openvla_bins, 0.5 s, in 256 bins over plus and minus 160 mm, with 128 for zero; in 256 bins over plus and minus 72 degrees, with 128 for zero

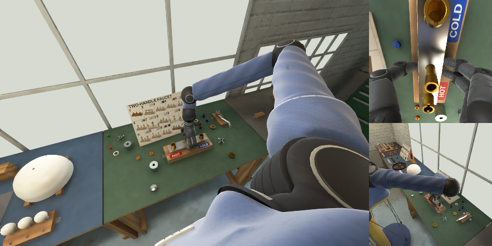R 25 129 944, 0 72 69, 38 64 -67, 56, tips 0 -40 167, 15 38 167, -15 39 169. Base. Camera 828, 0 -70 -71

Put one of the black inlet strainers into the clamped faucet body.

128 123 122 128 128 128 101 128 127 128 128 129 128 128 129 129 128 128 128
